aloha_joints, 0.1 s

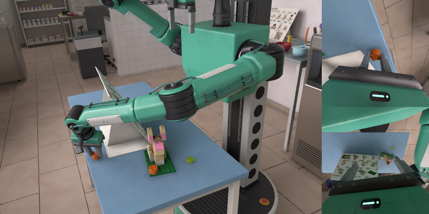R joints 129 17 -67 115 -41 100 -70, 260 -6 467, 0 0 -100, 0 100 0, 110. L joints 86 2 -104 56 113 -74 -85, 654 -80 26, -23 -24 -94, 72 -69 0, 31. Torso joints 509. Base. Camera 899 838 645, -47 -77 -43, -83 55 -6
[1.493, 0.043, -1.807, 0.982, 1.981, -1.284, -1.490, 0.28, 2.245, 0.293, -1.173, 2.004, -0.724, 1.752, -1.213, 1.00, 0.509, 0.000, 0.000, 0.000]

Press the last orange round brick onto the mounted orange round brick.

[1.533, 0.053, -1.803, 1.007, 2.004, -1.302, -1.473, 0.00, 2.244, 0.293, -1.174, 2.007, -0.725, 1.750, -1.212, 1.00, 0.510, 0.000, 0.000, 0.000]
